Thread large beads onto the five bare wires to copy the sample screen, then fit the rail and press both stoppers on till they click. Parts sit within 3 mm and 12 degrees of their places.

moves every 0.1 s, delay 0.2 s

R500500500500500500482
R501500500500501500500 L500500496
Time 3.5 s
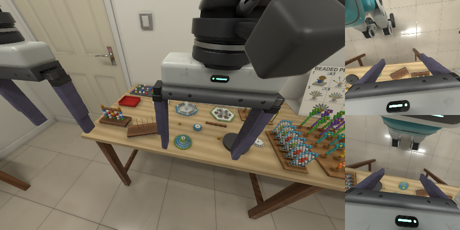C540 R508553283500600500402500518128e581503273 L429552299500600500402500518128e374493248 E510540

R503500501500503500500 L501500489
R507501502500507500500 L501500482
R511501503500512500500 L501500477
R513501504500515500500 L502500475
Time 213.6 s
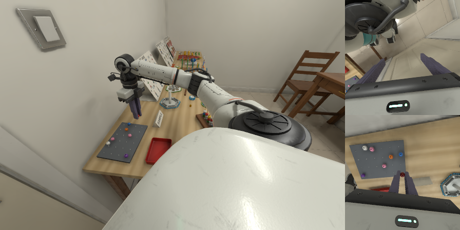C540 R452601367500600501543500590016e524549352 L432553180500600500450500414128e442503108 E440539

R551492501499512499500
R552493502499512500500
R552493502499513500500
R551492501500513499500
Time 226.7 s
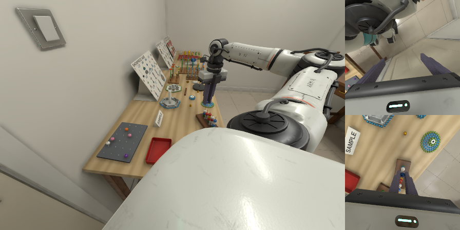C540 R542592384500600500595500532016e588528325 L432552180500600500450500414128e442503108 E440539

R501504500
R500504500
R500504501
R501504500
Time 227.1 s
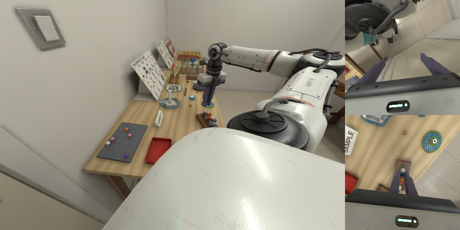C540 R542595384500600500595500532016e588528325 L432552180500600500450500414128e442503108 E440539

R501504500
R501504500
R501505500
R501510500
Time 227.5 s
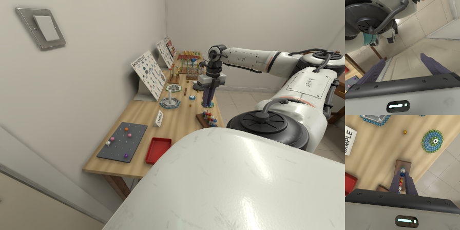C540 R542596384500600500595500532016e588528325 L432552180500600500450500414128e442503108 E440539

R501515500
R500516500
R500511500
hold
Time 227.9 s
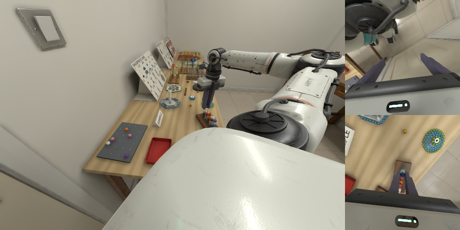C540 R543600384500600500595500532017e588528325 L432552180500600500450500414128e442503108 E440539

R500501500
hold
hold
R500500500500500500510
R500500500500500500507
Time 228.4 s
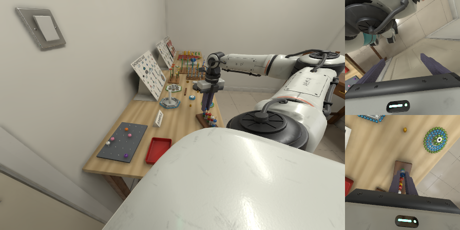C540 R543603384500600500595500532017e588528325 L432552180500600500450500414128e442503108 E440539

hold
hold
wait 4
R500492500
R500482500
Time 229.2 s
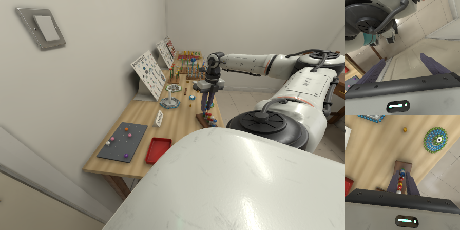C540 R543603384500600500595500532024e588528325 L432552180500600500450500414128e442503108 E440539

R499471499e501501499
R496464498e499503502
R491472497500501500500e497501504
R485485495500503500500
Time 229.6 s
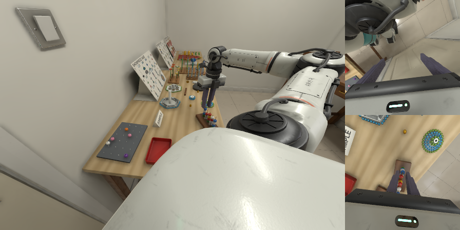C540 R542595384500600500595500532024e589528325 L432552180500600500450500414128e442503108 E440539

R475495490500507500500
R466501487499512500500
R459506484499514500500
R454508482500514500500
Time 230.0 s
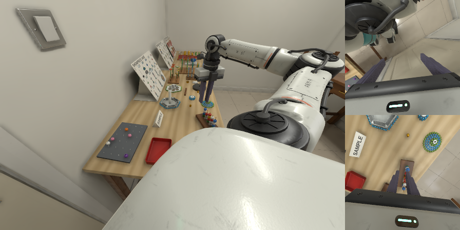C540 R535587382500600501596500527024e587528327 L432552180500600500450500414128e442503108 E440539

R451508481500514500500
R451507481500515500500
R452507481500515500500
R452508481499515500500
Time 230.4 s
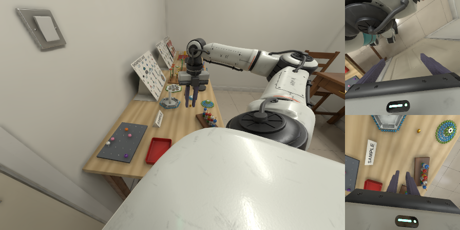C540 R515590374500600500600500505024e579531335 L432552180500600500450500414128e442503108 E440539

R452508481499515501500
R452508482500514501500
R452507482500514500500
R451507482500515500500
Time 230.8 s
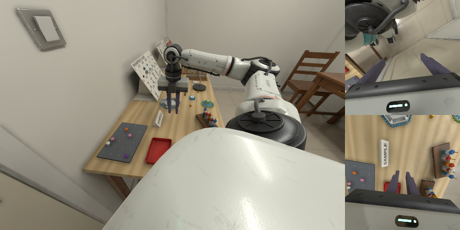C540 R494594365500600500598500482024e565538345 L432552180500600500450500414128e442503108 E440539

R451508481500515500500e456514511
R452508481500514500500e454511508
R452507482501514501500
R452507482500515501500
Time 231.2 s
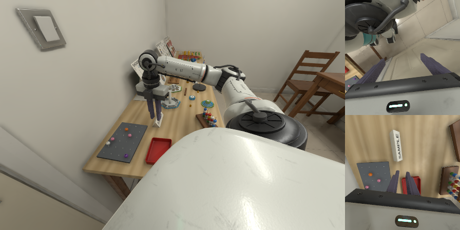C540 R472597357501600500592499460024e545546351 L432553180500600500450500414128e442503108 E440539

R452507481500515500500
R452508481500514500500
R451508481501514501500
R452507482501515501500
